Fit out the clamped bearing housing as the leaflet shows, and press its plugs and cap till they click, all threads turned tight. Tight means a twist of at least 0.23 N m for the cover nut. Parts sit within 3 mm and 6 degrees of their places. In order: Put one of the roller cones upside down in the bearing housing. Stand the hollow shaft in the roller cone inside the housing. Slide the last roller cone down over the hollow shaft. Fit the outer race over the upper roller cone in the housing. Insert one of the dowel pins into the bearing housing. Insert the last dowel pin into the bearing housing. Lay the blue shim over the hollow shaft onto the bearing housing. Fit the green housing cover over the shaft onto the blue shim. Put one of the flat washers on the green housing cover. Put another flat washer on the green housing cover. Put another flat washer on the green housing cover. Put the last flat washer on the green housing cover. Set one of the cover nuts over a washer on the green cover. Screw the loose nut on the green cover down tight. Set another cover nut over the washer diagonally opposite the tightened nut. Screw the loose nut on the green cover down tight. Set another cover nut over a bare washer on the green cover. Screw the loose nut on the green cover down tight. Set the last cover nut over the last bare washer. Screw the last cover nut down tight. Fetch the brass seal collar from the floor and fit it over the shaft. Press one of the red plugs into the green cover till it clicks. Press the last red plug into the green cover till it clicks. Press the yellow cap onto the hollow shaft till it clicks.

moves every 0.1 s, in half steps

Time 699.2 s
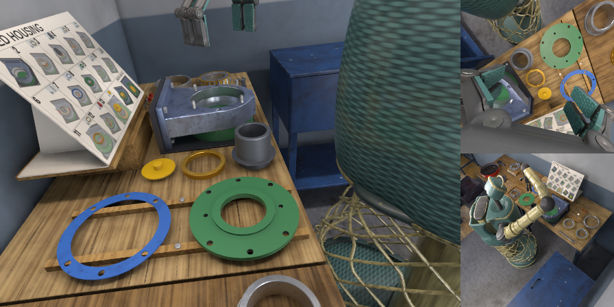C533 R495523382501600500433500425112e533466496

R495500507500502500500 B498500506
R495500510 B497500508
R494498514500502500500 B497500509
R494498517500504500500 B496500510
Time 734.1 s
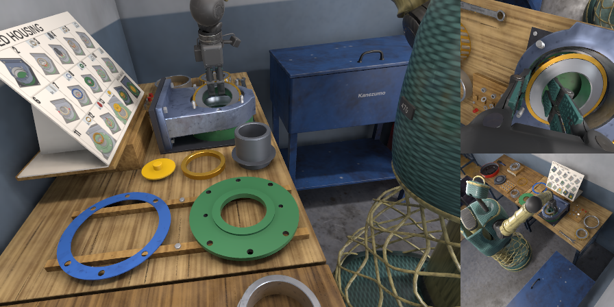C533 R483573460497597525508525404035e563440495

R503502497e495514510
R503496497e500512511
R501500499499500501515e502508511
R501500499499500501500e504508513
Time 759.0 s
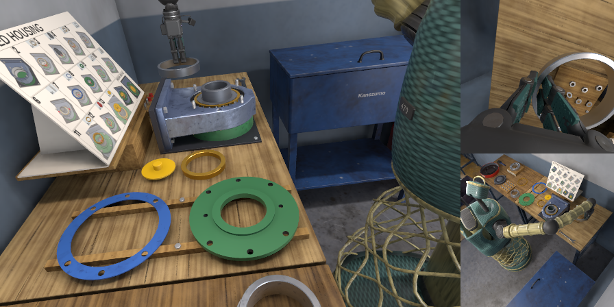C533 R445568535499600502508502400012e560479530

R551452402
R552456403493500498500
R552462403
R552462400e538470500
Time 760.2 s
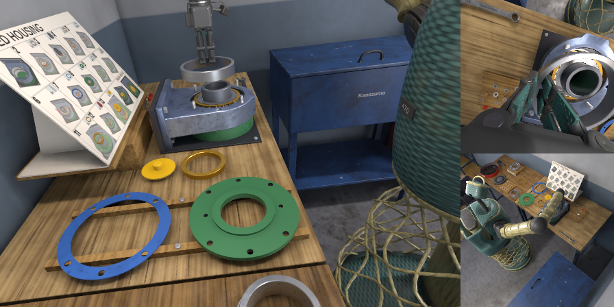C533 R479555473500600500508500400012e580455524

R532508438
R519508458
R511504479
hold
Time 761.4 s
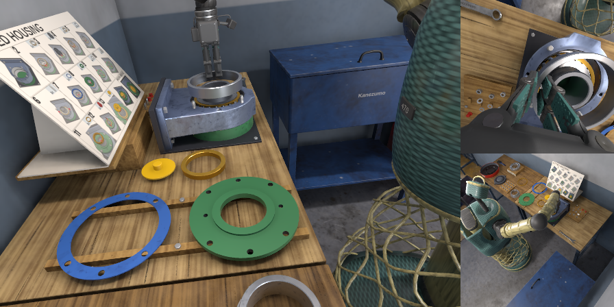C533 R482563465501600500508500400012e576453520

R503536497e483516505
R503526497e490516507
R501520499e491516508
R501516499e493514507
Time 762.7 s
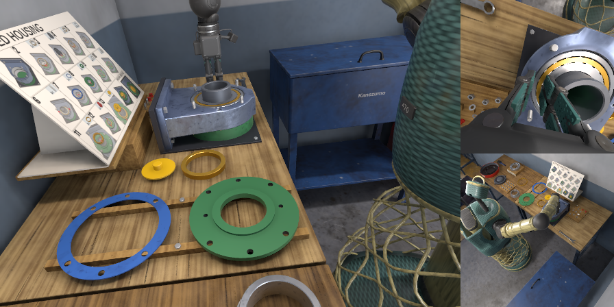C533 R482572465500600500508500400020e571456521

hold
hold
R500500500
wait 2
R501478499
R500456500
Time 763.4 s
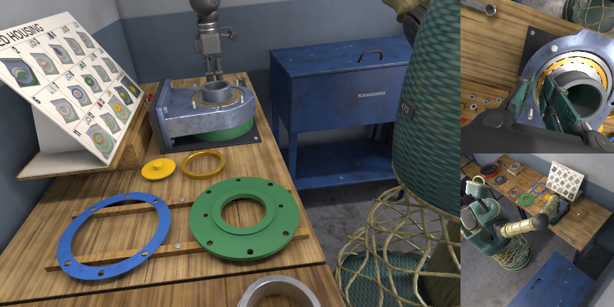C533 R482570465500600500508500400020e572456521

R494444503
R481448506500500500508e510494499
R451454518e489504497
R419460530e467510487
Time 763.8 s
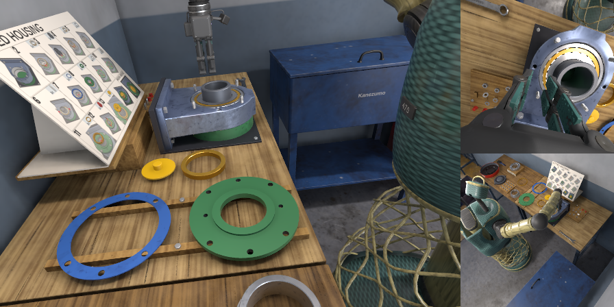C533 R475558468500600500508500400028e574454520

R396470538e446516479
R386484542e433522477
R381496544e425528474
R379506546e419536471
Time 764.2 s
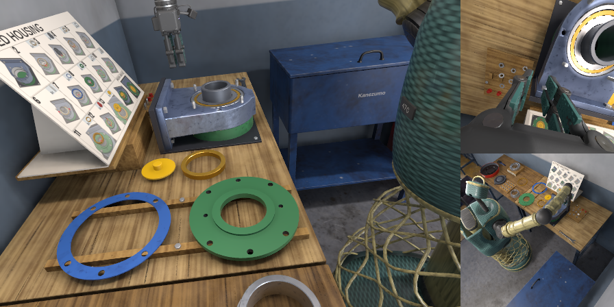C533 R453555477501600500508500400028e560459515

R381518544e416546471
R383530544500500503500
R389546542
R393558541
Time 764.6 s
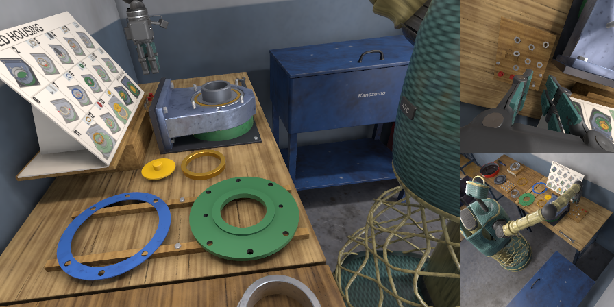C533 R425563487501600499508499400028e541470508

R408574533e422576471
R425582528
R451570518
R474550510
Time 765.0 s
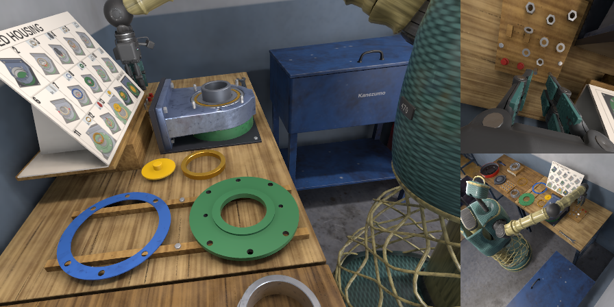C533 R412577492501600499508499400028e527485502

R490524504
R499508499
hold
hold
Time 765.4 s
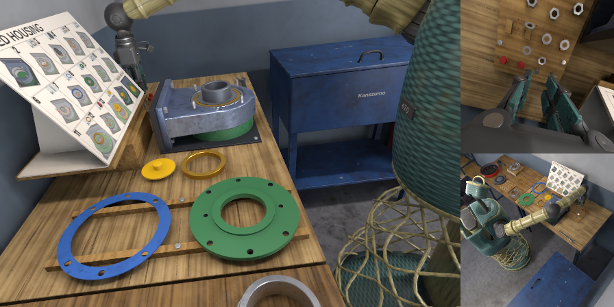C533 R410580493500600500508500400028e525487502

R500512503500500500496
R500524506
R501536504
R501536501
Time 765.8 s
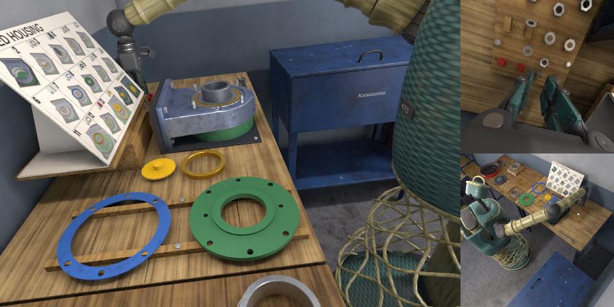C533 R410586494500600500508500400024e524489502

R500532500
R499526499e497518506
R501516499
R501504499500500500476
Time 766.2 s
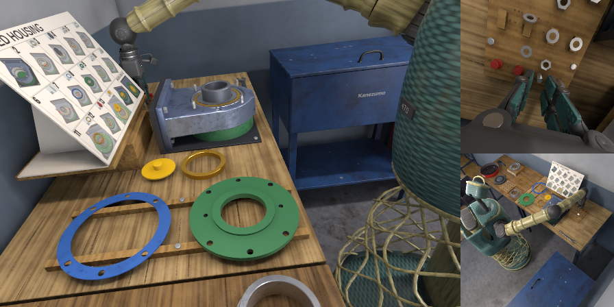C533 R410591494500600500508500400024e524493503

R501498499
hold
hold
hold
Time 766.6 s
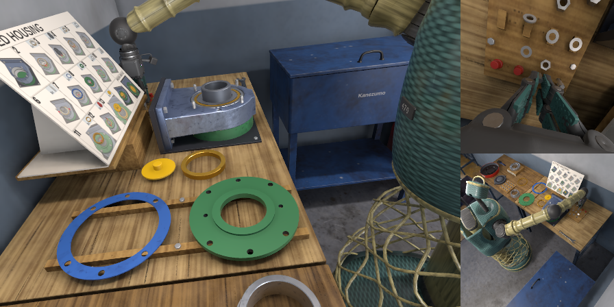C533 R410591494500600500508500400009e524493503

hold
R501480499
R503458497
R510430488
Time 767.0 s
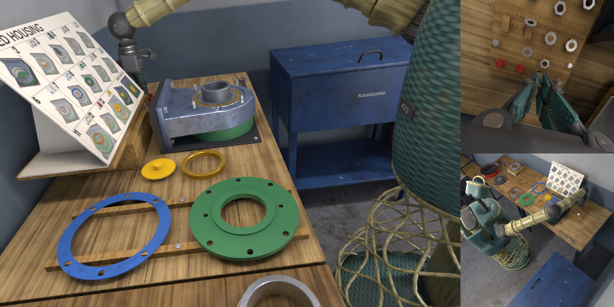C533 R411585494500600500508500400009e525490503

R522412477
R534406466e538440506
R543410458e543440509
R552422450
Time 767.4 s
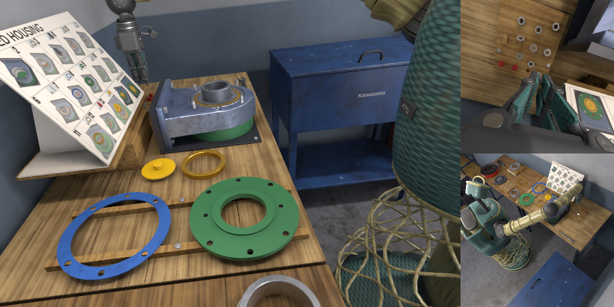C533 R419566486499600500508500400009e532478504

R558432442
R564444436
R568452432e546450506
R572464428
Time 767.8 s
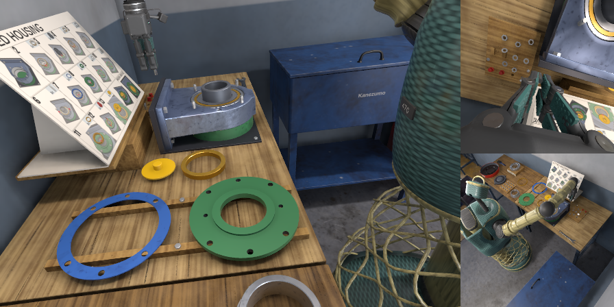C533 R433554472499600500508500400009e543464504

R574474427
R574484424
R577490421e537466499
R576498423
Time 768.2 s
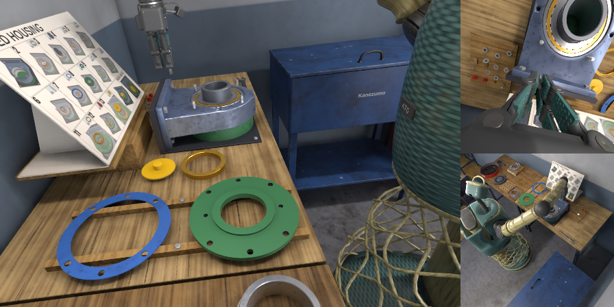C533 R447551458499600500508500400009e552455504

R575504425
R576510423
R576516423e519476491
R574524424
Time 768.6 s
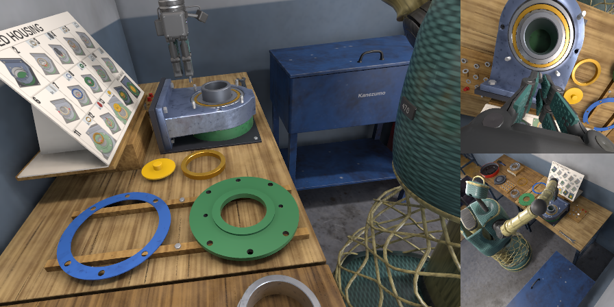C533 R466554440500600500508500400009e557448501

R572530428
R567538431497500500500
R562542435e495490480
R546536452e491496484
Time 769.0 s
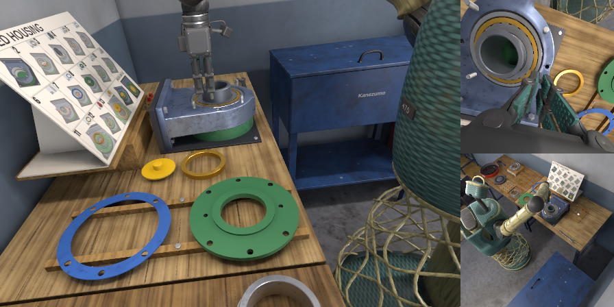C533 R480562426499600500508500400009e558443496

R530530470e491500487
R515518486
R506506495
hold
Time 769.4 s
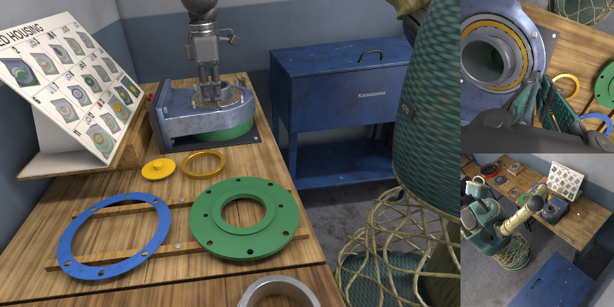C533 R483565423500600499508499400009e557443494

hold
hold
R499504501
R499508501
R499510501
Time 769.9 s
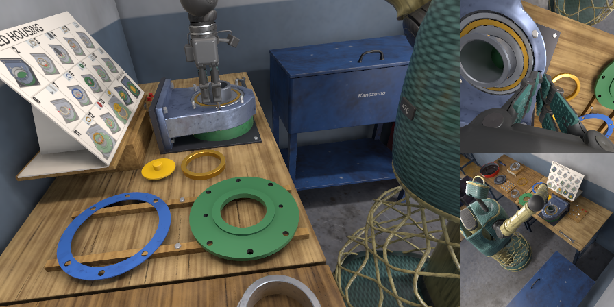C533 R482566423500600499508499400009e556444494

R500510500
R501510499
R501510499
R500510500
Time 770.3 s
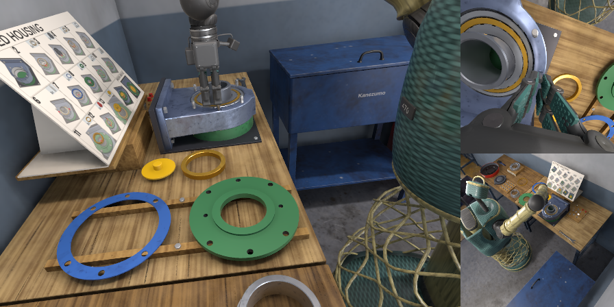C533 R482568423500600499508499400009e555444493

R500500500
hold
hold
hold
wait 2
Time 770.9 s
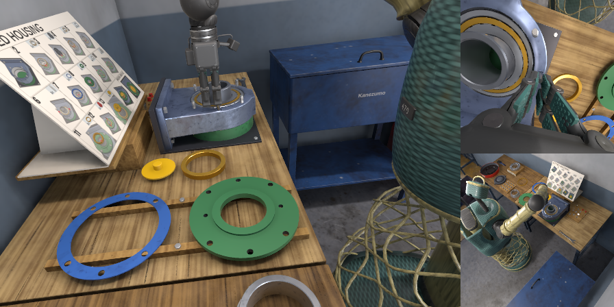C533 R482568424499600499508499400009e555444493

R500502500
R500506500
R500512500
R500516500
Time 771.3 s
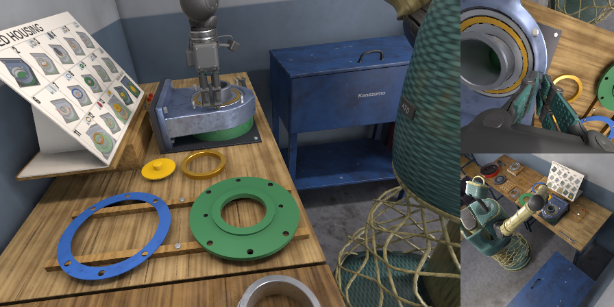C533 R482569424500600499508499400009e555444493

R500518500
R500518500
hold
hold
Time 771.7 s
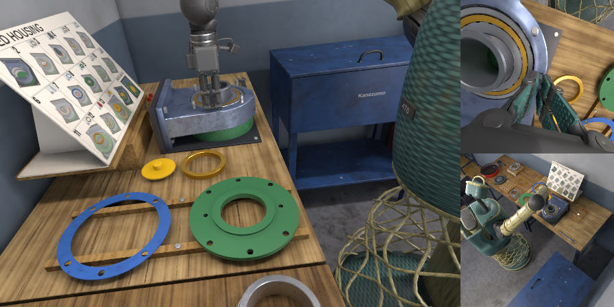C533 R482570424500600499508499400009e554444492

hold
R500514500
R500518500
hold
hold
